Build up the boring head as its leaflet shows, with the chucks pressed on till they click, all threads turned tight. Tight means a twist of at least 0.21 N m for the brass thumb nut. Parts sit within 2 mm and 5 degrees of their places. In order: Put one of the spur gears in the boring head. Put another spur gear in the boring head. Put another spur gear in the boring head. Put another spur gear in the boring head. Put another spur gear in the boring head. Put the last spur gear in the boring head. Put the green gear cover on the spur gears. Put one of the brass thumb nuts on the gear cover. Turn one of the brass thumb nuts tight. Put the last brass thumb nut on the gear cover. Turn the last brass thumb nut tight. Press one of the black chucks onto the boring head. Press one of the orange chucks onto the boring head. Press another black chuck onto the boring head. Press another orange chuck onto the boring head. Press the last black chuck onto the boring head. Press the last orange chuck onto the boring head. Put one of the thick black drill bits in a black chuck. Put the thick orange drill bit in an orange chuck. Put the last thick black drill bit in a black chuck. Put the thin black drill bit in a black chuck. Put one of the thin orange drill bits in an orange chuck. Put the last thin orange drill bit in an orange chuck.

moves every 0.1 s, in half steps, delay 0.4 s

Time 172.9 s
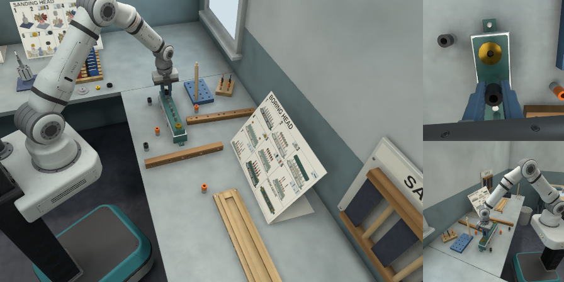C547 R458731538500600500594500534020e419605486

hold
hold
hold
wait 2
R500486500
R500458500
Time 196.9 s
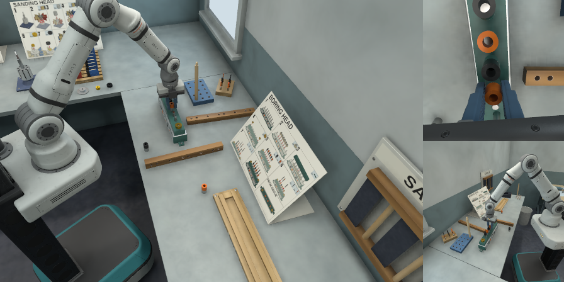C547 R466730515500600500594500534021e424600475

R500498500
R500496500
hold
hold
R500496500500500500512
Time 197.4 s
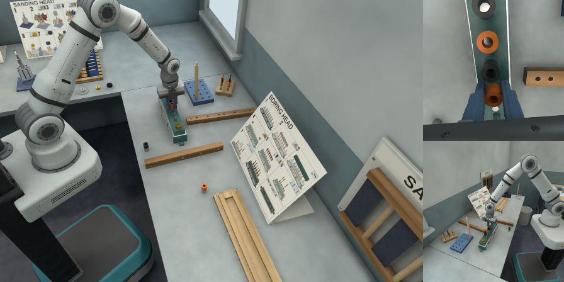C547 R466731515500600500594500534021e423600474

hold
hold
hold
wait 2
R500486498
R500460498
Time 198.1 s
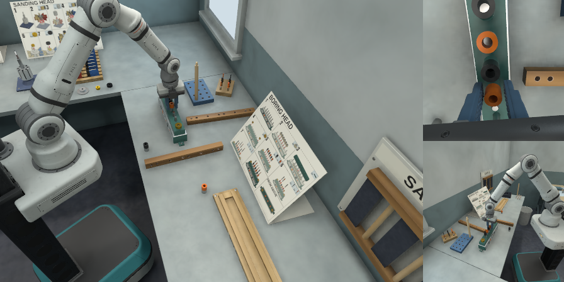C547 R466730515500600500594500534033e423600474

R491442486
R476442461
R464462434500498500500
R456492416500496500500
R450520406500496502500
R449536405498496501500
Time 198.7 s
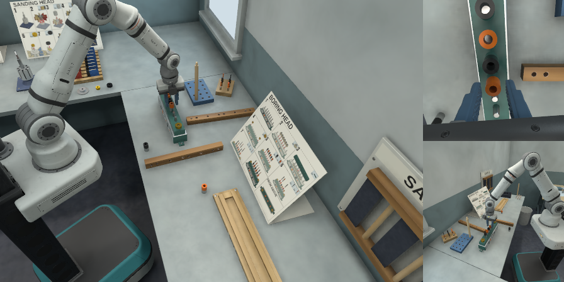C547 R465722513500600500594500534033e418593469

R450542408
R451546410500496500500
R454546415500496500500
R457544420500496500500
R466540436
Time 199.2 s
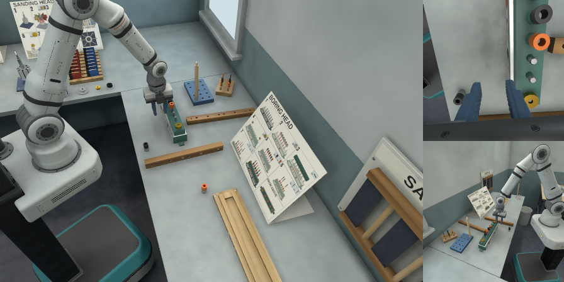C547 R452725490500600500593500537033e414587459

R475536457
R487524476
hold
R499502498
hold
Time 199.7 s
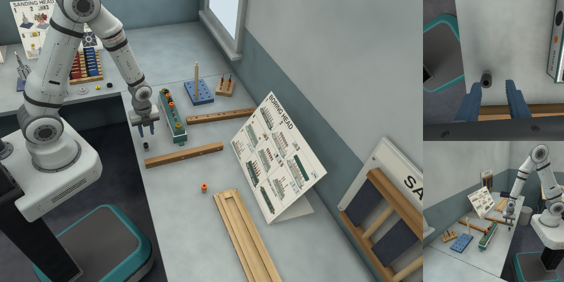C547 R443735473500600501592499539033e419588456

hold
R502522500
R504546499
R504556501
R502548500
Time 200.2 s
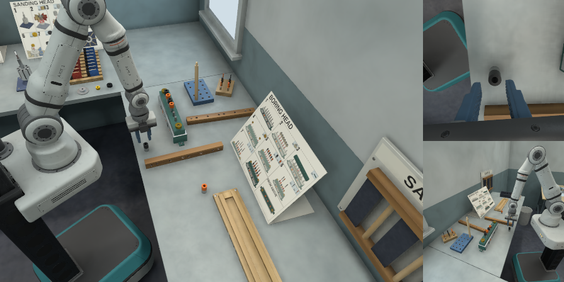C547 R442738471500600500592500539033e420589457

R498534500500498500500
R500522500
R500510500
R500504500
hold
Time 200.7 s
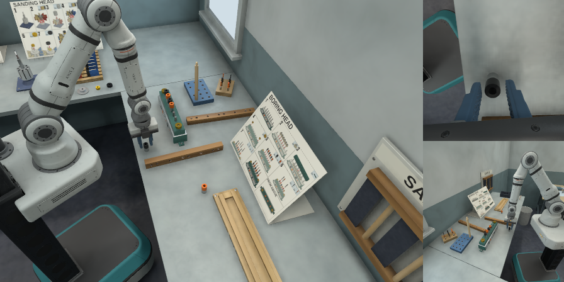C547 R442749471500600500592500540033e430598463

R500500500500500500468
hold
hold
hold
hold
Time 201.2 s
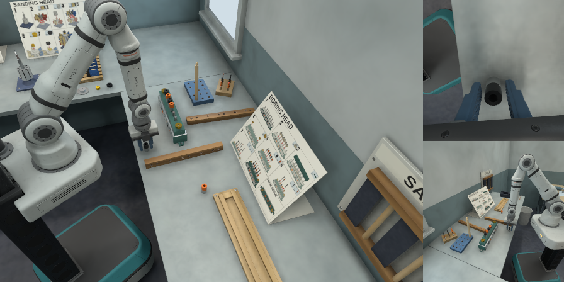C547 R442750471500600500592500540033e431599464

hold
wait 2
R501478502
R504458507
R517438523500502500500
R529430542500504500500
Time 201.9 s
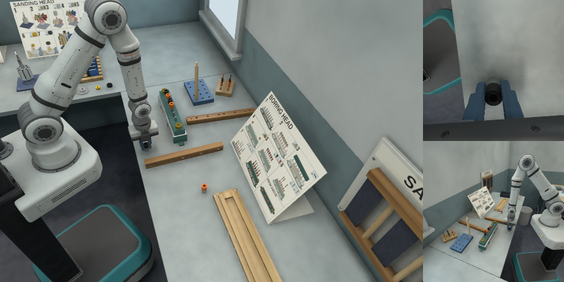C547 R442750471500600500592500540020e431599464

R541428559500504500500
R546432566
R549436569500504500500
R551438570500504500500
R553442572500504500500
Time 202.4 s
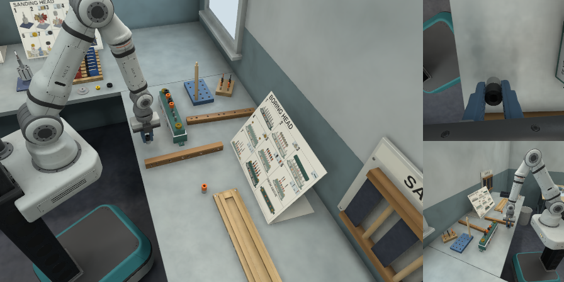C547 R447737477500600500592500539020e420590459

R552446574
R551460572500502500500
R546472566500504500500
R535492550
R525508535
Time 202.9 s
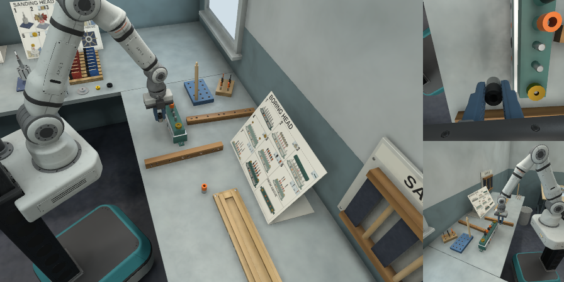C547 R460721494500600500593500536020e416588460

hold
R505504505
hold
hold
R500520500
